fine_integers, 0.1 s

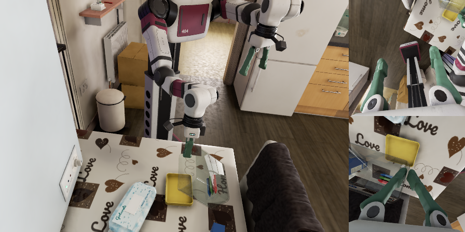R 552 -349 152, 13 -12 -98, -76 62 -18, 2. L 526 -57 407, 0 0 -100, 0 -100 0, 100. Camera 942 -767 739, -60 52 -60, 60 80 9
55156,-34919,15246,-13087,27735,-2560,195,52646,-5722,40655,-31398,-1,35,10000

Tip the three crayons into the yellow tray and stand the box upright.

57149,-32731,13658,-10481,27771,-1974,45,52593,-5717,40679,-31405,-1,38,10000
